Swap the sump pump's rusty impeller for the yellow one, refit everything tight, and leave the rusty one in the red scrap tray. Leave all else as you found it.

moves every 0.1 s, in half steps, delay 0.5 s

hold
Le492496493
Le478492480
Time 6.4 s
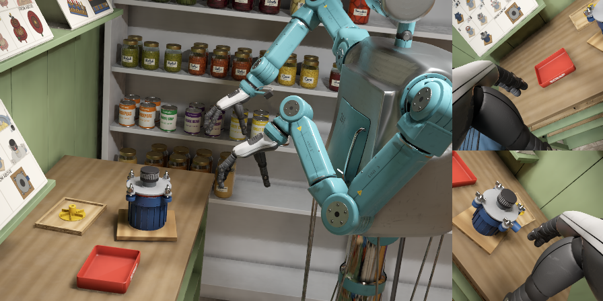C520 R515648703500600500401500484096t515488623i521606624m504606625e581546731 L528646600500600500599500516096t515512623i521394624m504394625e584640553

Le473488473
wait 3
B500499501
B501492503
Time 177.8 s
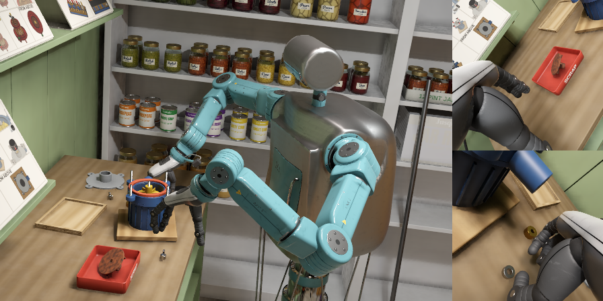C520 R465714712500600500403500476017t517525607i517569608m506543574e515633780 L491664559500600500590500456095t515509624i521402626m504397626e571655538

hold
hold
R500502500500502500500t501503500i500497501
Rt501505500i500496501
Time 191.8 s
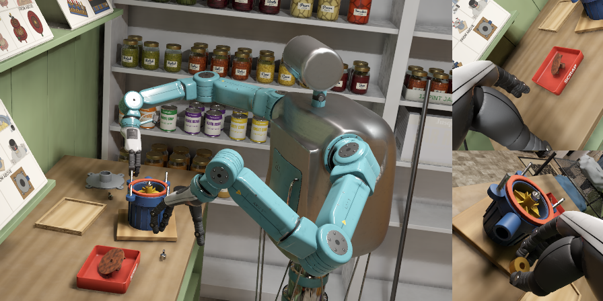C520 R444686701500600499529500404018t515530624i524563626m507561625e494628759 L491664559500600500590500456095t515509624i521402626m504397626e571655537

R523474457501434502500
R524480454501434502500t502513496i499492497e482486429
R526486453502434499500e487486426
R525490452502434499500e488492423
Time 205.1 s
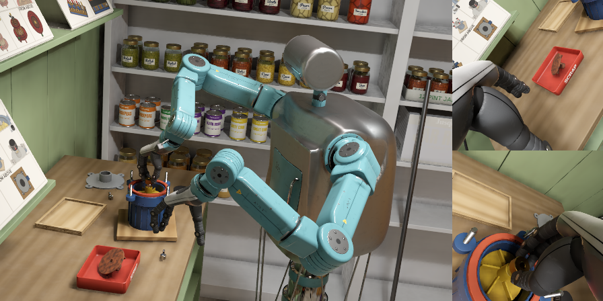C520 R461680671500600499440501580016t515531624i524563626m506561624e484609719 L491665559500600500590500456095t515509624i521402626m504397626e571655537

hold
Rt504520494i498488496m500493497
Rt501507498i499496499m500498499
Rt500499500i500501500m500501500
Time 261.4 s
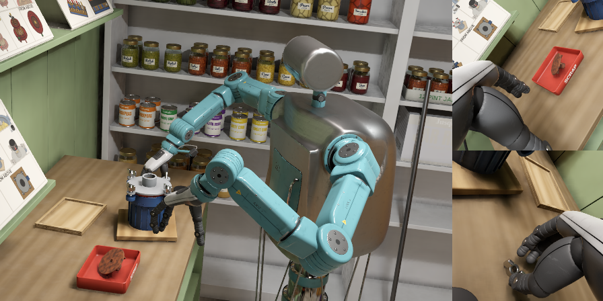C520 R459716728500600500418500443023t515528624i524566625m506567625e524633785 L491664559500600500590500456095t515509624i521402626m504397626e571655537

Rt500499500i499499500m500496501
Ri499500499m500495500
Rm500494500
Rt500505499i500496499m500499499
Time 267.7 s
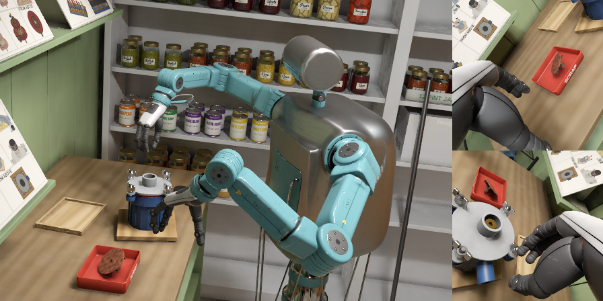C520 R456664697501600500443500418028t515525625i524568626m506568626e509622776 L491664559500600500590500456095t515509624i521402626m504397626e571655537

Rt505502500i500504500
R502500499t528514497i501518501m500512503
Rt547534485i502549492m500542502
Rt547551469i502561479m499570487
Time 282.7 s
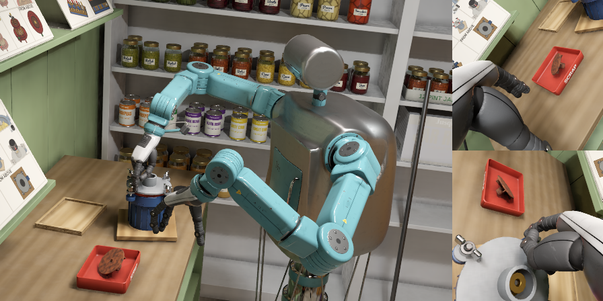C520 R458679665511598514438518424000t532578594i530604623m505540564e488618746 L491664559500600500590500456095t515509624i521402626m504397626e571654537

R492500529i497503499
R499502530i496501500
R505500527i496499501
R509502522i496494502
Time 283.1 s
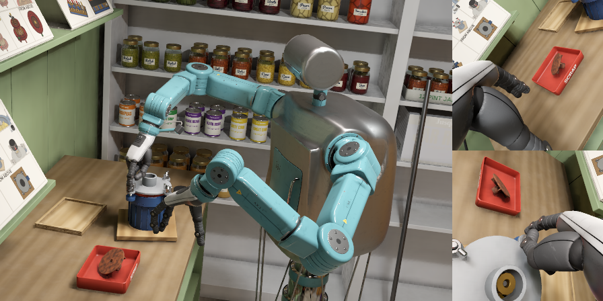C520 R454679667511598514438518423000t532578594i532611621m505540564e489619747 L491664559500600501590500456095t515509624i521402626m504397626e571654537

R515502517i498491503
R521502510
R522500500i500492503
R522500491
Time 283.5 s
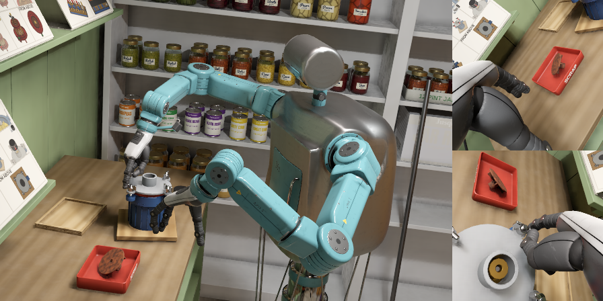C520 R453679672511599513438517423000t532578594i530619618m505540564e490619752 L491664559500600501590500456095t515509624i521402626m504397626e571654537

R521500485i501495502
R518500478i502495502
R513500473i502496502e491494482
R510502470i503498501e489490474
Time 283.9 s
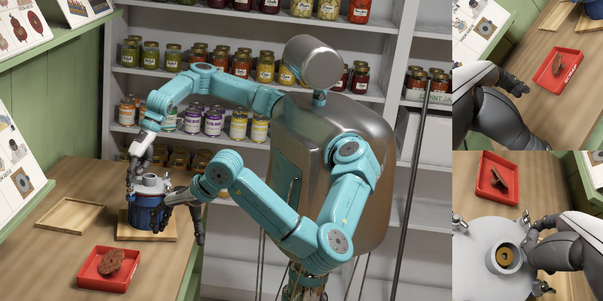C520 R456679674511598513437517424000t532578594i527614619m505540564e492620754 L491664559500600501590500456095t515509624i521402626m504397626e571654537

R501500470i504502500
R494498474i504502500
R487500480i504502499
R482500487i504506498
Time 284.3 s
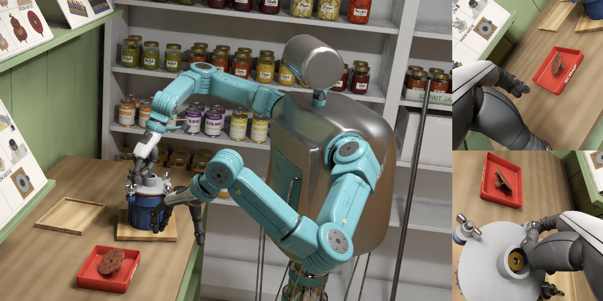C520 R459679672511598514437517424000t532578594i525608622m505540564e491619753 L491664560500600500590500456095t515509624i521402626m504397626e571654537

R478500493i503508497
R477500503i502509497
R476500510i501507497
R478500518
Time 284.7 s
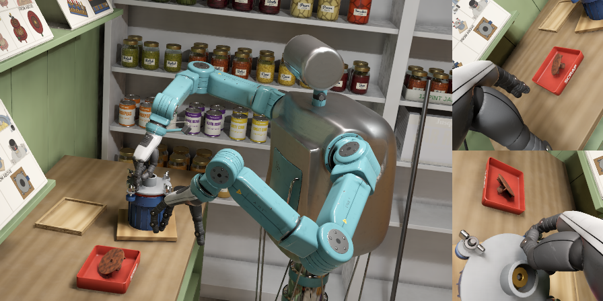C520 R459679666511598514437518424000t532578594i528602624m505540564e489618747 L491664560500600500590500456095t515509624i521402626m504397626e571654537

R482498522i499504498
R487498527i497502499
R492500529i496500500
R500500527i495497502
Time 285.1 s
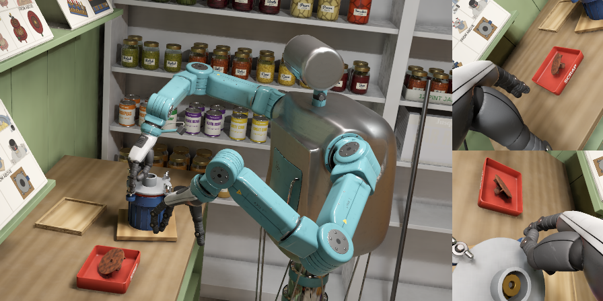C520 R456679666511598514438518424000t532578594i533607622m505540564e488619746 L491664559500600500590500456095t515509624i521402626m504397626e571654537

R508500525i494494503
R514500520i494493504
R518500513i495492504
R521500503i498494502
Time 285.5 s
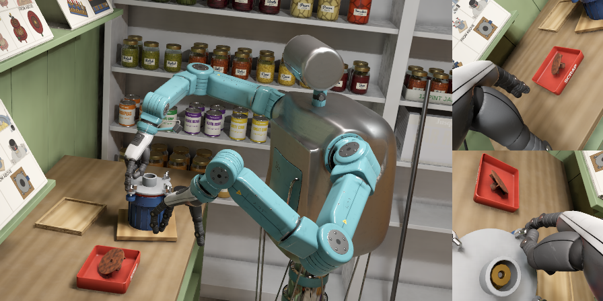C520 R453679670511598514438518423000t532578594i535616618m505540564e490619750 L491664559500600501590500456095t515509624i521402626m504397626e571654537

R521500494i499494502
R520500486i500495502
R517500480i500496502
R515500477i503497501
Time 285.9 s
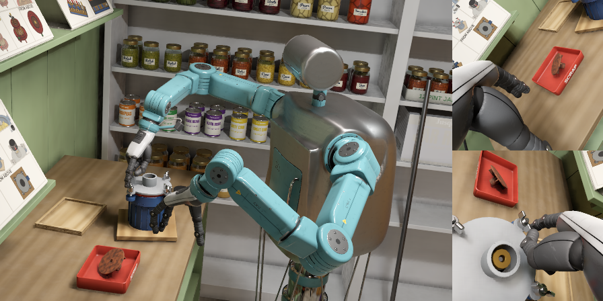C520 R455679674511598514438517424000t532578594i527615619m505540564e492620754 L491664559500600501590500456095t515509624i521402626m504397626e571654537

R511502472i504499500e491492482
R503502471i506500500e489490474
R495500473i504502499
R489498479i504503499
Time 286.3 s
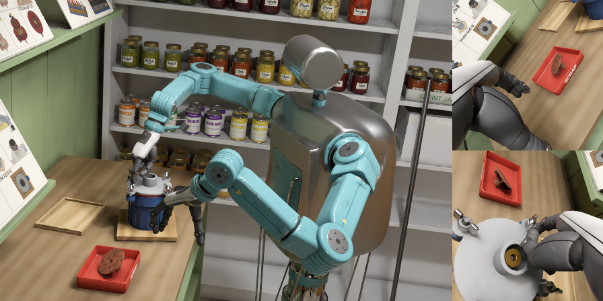C520 R458679673511598514437518424000t532578594i524609621m505540564e492620754 L491664559500600500590500456095t515509624i521402626m504397626e571654537

R484500486
R480500492i503506498
R478500500i501506498
R477500507i500507498
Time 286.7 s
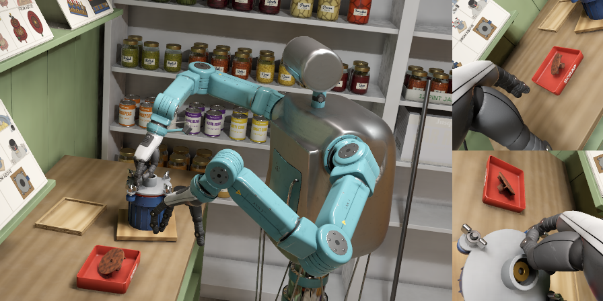C520 R460680668511598514437518424000t532578594i526604623m505540564e490618750 L491665560500600500590500456095t515509624i521402626m504397626e570655537

R479500515i500507498
R480500522i499507498
R484500526i498504498
R490500530i497503499
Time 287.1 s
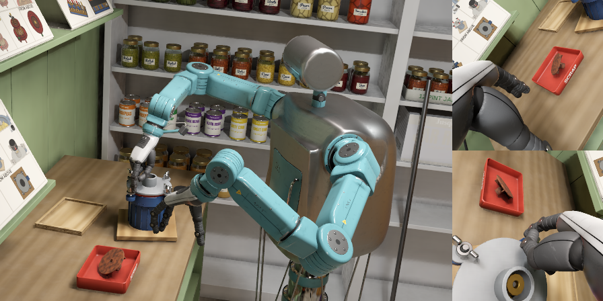C520 R457679665511598514438518424000t532578594i531605623m505540564e488618746 L491664559500600500590500456095t515509624i521402626m504397626e571655537

R498500530
R505502527i496499501
R509502522i495496502
R515502517i495494503
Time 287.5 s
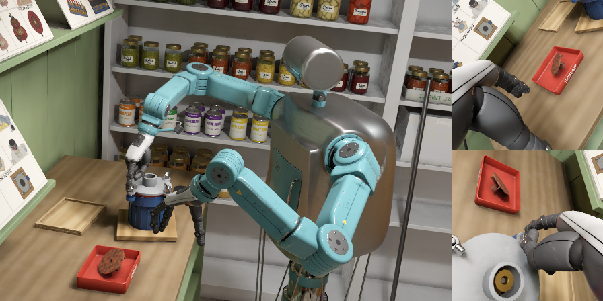C520 R454679667511598514438518423000t532578594i533612621m505540564e489619747 L491664559500600501590500456095t515509624i521402626m504397626e571655537

R520502512i496492504
R515502508i497490505
Ri499488505
Ri500487506
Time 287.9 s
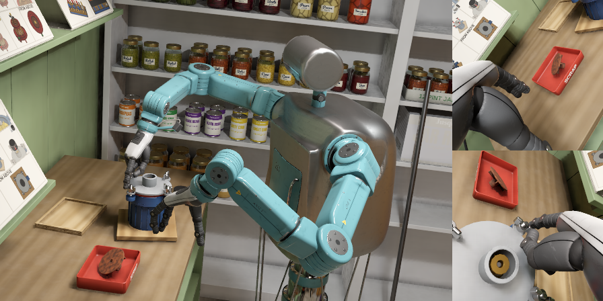C520 R453679672511599513438517423000t532578594i532620617m505540564e490620752 L491664559500600501590500456095t515509624i521402626m504397626e571655537

Ri500486506
Ri500485505
Ri501485505
Ri502487504
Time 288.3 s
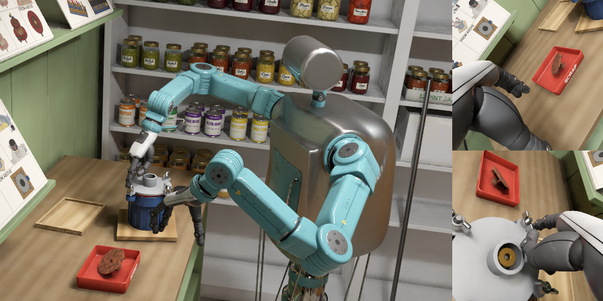C520 R456679674511599513437517424000t532578594i526620617m505540564e492620754 L491665559500600501590500456095t515509624i521402626m504397626e571655537

R500500500i504498500
R490498498i503506498
R483492497i502508498
R489470496i501507498
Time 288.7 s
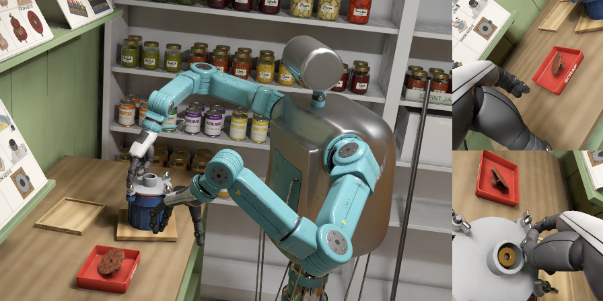C520 R456679674511599513437517424000t532578594i524613620m505540564e492620754 L491664559500600501590500456095t515509624i521402626m504397626e571655537

R509452495i501507498e504474503
R548460493i502505498
R584478493i501501500
R599490492
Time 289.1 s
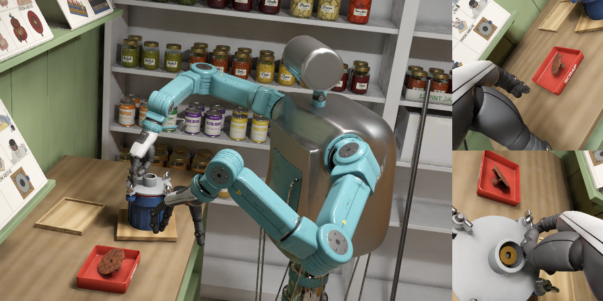C520 R456679675511598514438518424000t532578594i528603623m505540564e492620754 L491664559500600500590500456095t515509624i521402626m504397626e571655537

R597502491
R572516492
R543528496
R520536499
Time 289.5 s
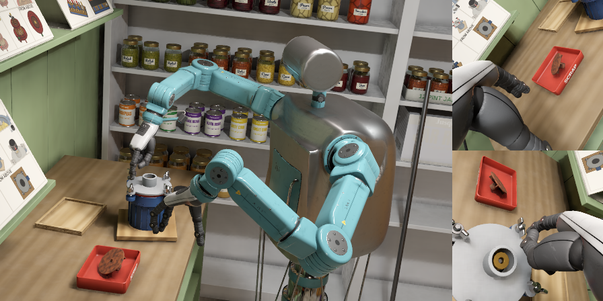C520 R461672673511598514438518424000t532578594i529611621m505540564e493616755 L491664559500600501590500456095t515509624i521402626m504397626e571655537

R506534499e497508499
R500520500
hold
hold
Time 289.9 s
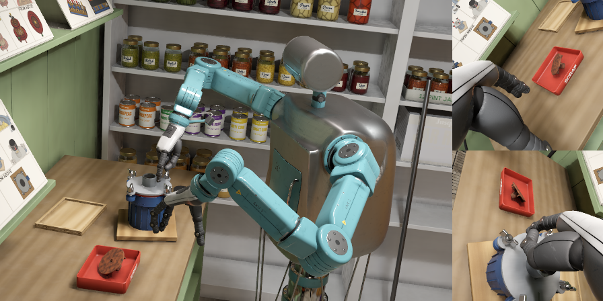C520 R478673671510599514437517424000t532578594i529610621m505540564e494616757 L491664559500600501590500456095t515509624i521402626m504397626e571655537

hold
R496498511i499499500
R496498522
R499500525
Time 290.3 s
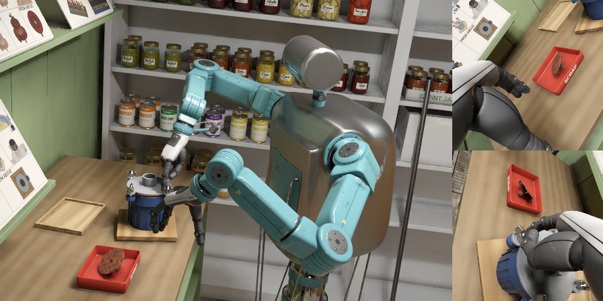C520 R480679671511598514438518424000t532578594i529610621m505540564e493617756 L491664559500600501590500456095t515509624i521402626m504397626e571655537

R503500523i500499500
R509500522i500497501
R514500518
R519502511i500496502
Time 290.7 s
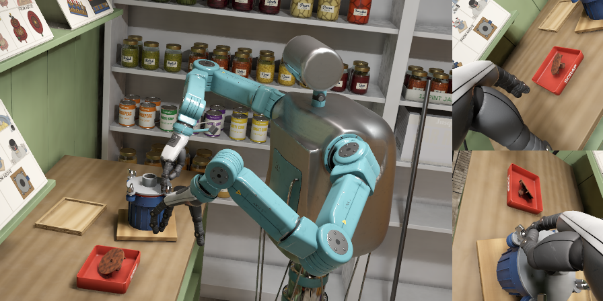C520 R479678673511598514438518424000t532578594i529610621m505540564e495618758 L491664559500600501590500456095t515509624i521402626m504397626e571655537

R521502503
R521500494i501495502
R522500486
R519500479
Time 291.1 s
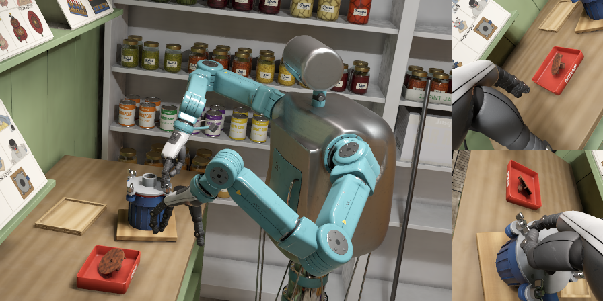C520 R480678678511598514438517424000t532578594i529613620m505540564e497619763 L491664559500600501590500456095t515509624i521402626m504397626e571655537

R515502477i502498501
R509502473
R503500471i503501500
R496498475i502501499
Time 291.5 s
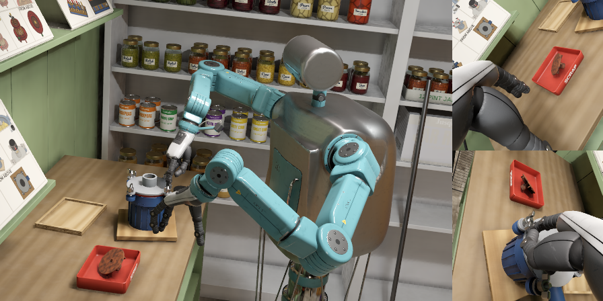C520 R484678678511598514437517424000t532578594i528610622m505540564e497619762 L491664559500600500590500456095t515509624i521402626m504397626e571655537

R489500479e489488479
R484500486i501503499e495490489
R480500492i501505498
R478500500i501507498
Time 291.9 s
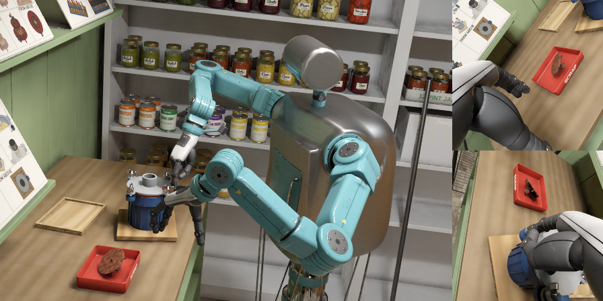C520 R487679673511598514437518424000t532578594i528605623m505540564e494618757 L491664560500600500590500456095t515509624i521402626m504397626e571655537

R477500507i500507498
R479500515i499508497
R481500521i498507497
R486500525
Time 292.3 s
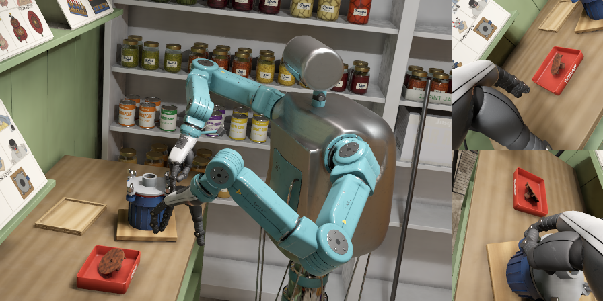C520 R485679669511598514438518424000t532578594i530604623m505540564e492617754 L491664559500600500590500456095t515509624i521402626m504397626e571655537

R489500528i497501500
R497500529i496501500
R505500527i495496502
R513502520
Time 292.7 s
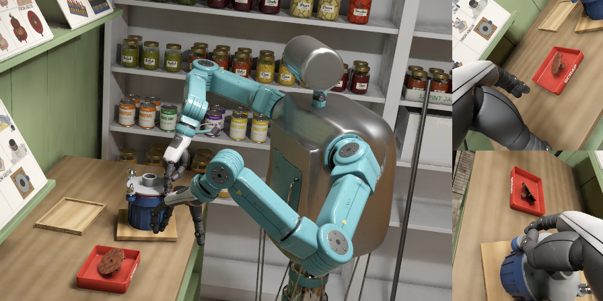C520 R481679671511598514438518423000t532578594i532611621m505540564e493617756 L491664559500600501590500456095t515509624i521402626m504397626e571655537

R517502516i498494503
R520502508
R522500500i500494502
R522500491i501494503
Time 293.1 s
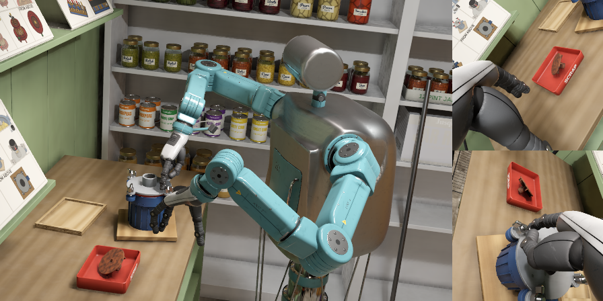C520 R479679675511598513438517423000t532578594i531617618m505540564e496618760 L491664559500600501590500456095t515509624i521402626m504397626e571655537

R520500483i501493503
R516500478
R513500473i502497501
R508500471i503498500
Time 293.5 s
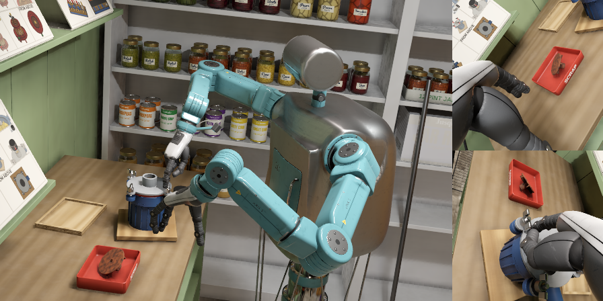C520 R483679678511598513437517424000t532578594i526614620m505540564e498619763 L491664559500600501590500456095t515509624i521402626m504397626e571655537

R500500473i504501499
R491500478i504503498
R486500480i504502499
R482500487i503503499e495492489
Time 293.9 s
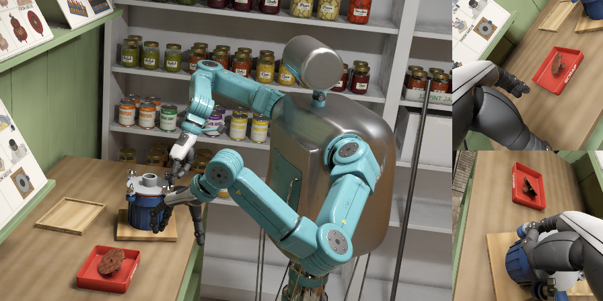C520 R486679675511598514437518424000t532578594i525606623m505540564e495618759 L491664560500600500590500456095t515509624i521402626m504397626e571655537

R479500495i502505498
R478500505i500506498
R477502512i500507498
R480500519
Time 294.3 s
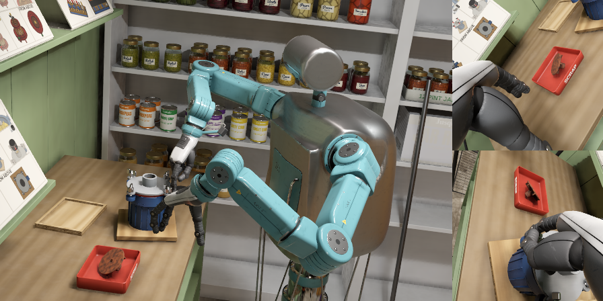C520 R486679671511598514437518424000t532578594i528603623m505540564e493618755 L491664559500600500590500456095t515509624i521402626m504397626e571655537

R483500524i499505498
R489500528i498503499
R495500530i497501500
R503500528i496500500
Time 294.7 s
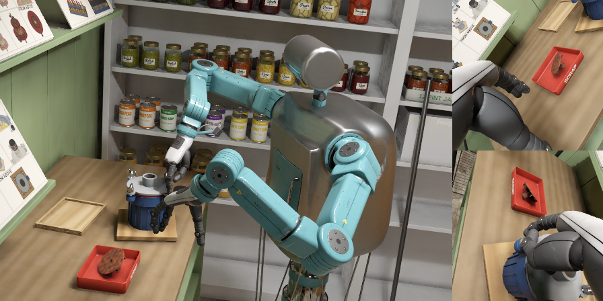C520 R482679669511598514438518423000t532578594i532606622m505540564e493617755 L491664559500600500590500456095t515509624i521402626m504397626e571654537

R508502525i496498501
R514502520i495497502
R520502512i496495502
R521500503i498494503
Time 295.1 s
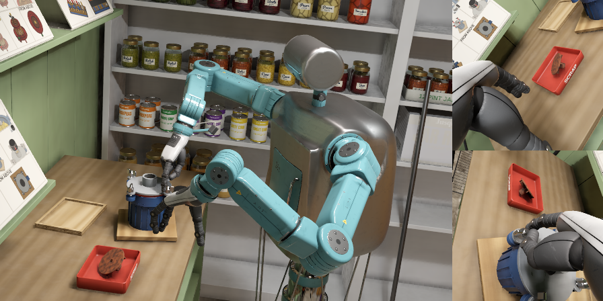C520 R479679674511598513438517423000t532578594i534616618m505540564e495618759 L491664559500600501590500456095t515509624i521402626m504397626e571654537

R522500495i500493503
R522500486i500494503
R520500481i501492503
R515502477i501492503
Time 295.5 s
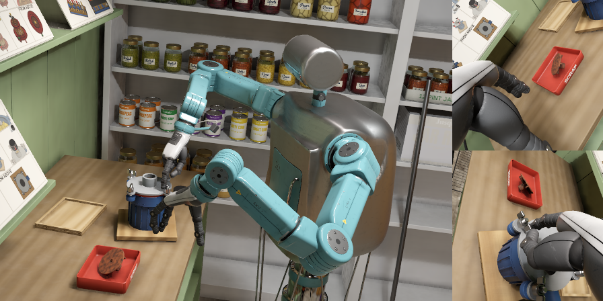C520 R481679678511598513438517424000t532578594i528618618m505540564e498619763 L491664559500600501590500456095t515509624i521402626m504397626e571654537

R511502472i504494502
R505500470
R497500472i503500500e486488476
R489500479i504503499
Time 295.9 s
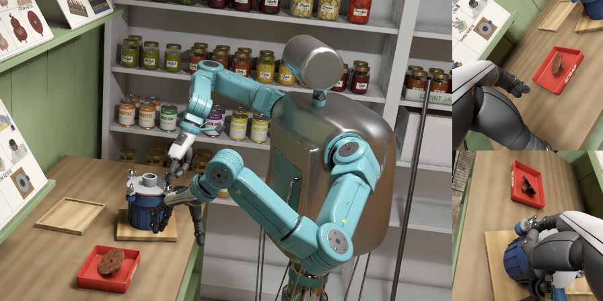C520 R485679677511598514437517424000t532578594i525612621m505540564e496619761 L491664560500600500590500456095t515509624i521402626m504397626e571654537

R484500486i504505498
R480500492i503507498
R478500500i502507498
R477500507
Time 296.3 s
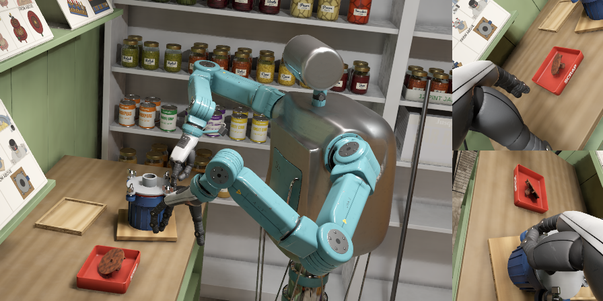C520 R487679671511598514437518424000t532578594i526602624m505540564e493617756 L491664559500600500590500456095t515509624i521402626m504397626e571655537

R479500515i500505498
R481500521i499505498
R484500526i498504499
R490500530i497501500
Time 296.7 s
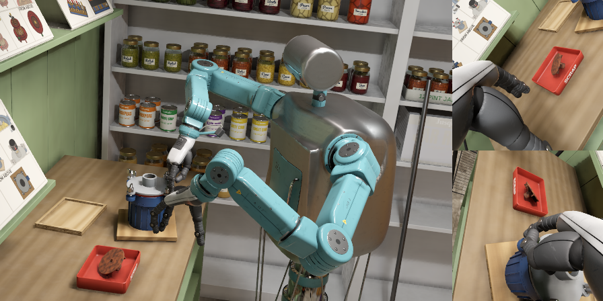C520 R484679669511598514438518424000t532578594i531604623m505540564e492617754 L491664559500600500590500456095t515509624i521402626m504397626e571655537

R498500530i496499501
R506500526i495495502
R513502520i494494502
R519502515i495493503
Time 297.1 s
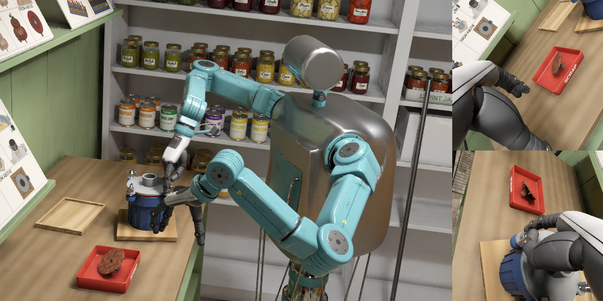C520 R480679672511598514439518423000t532578594i534612620m505540564e494618757 L491664559500600501590500456095t515509624i521402626m504397626e571655537

R521502510
R513500504
Ri500494502
Ri500495502
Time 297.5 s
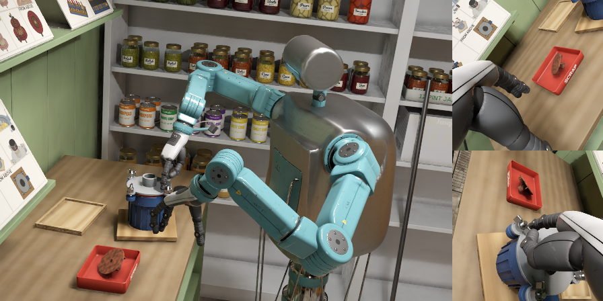C520 R480679677511599513438517424000t532578594i530615619m505540564e497619762 L491664559500600501590500456095t515509624i521402626m504397626e571655537

Ri501497501
Ri502499500
Ri502500500
R502500499i503501500
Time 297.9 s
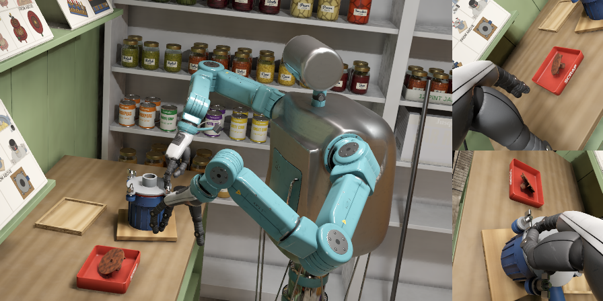C520 R483679679511598514437517424000t532578594i525611621m505540564e498619763 L491664560500600500590500456095t515509624i521402626m504397626e571655537

hold
R503500496i504502499
hold
Ri505502499
Ri505504499
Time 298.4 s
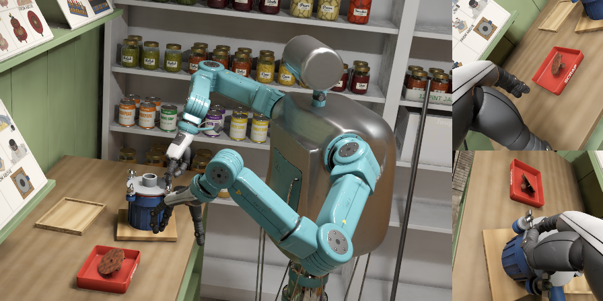C520 R483679679511598514437518424000t532578594i525607623m505540564e498619763 L491664559500600500590500456095t515509624i521402626m504397626e571655537

R496500497i506504498
R488498495i506504498
R484484495i506504498
R488462495i505506497
R475454504i504507497
R447466524i500502499
R422480540i497499501e515496517
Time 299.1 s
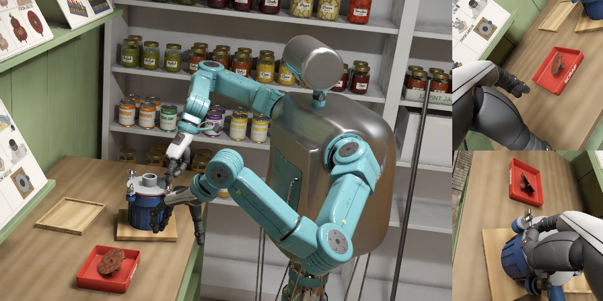C520 R482679679511598514437518424000t532578594i528607623m505540564e498619763 L491664560500600500590500456095t515509624i521402626m504397626e571655537

R411492545i496498501
R410498544i497498501
R412504543
R425512538
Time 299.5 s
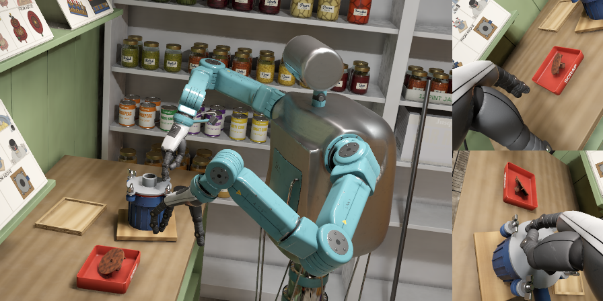C520 R476672680511598514438518424000t532578594i533612620m505540564e499617764 L491664559500600501590500456095t515509624i521402626m504397626e571655537

R450524525
R475530513
R491534505
R499526498
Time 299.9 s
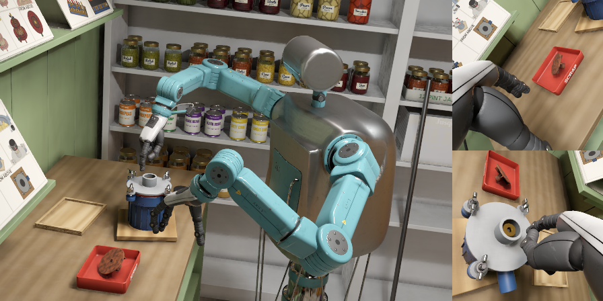C520 R459671689511598514438518424000t532578594i529610621m505540564e500618766 L491664559500600500590500456095t515509624i521402626m504397626e571655537

R502514499
hold
hold
R496500511
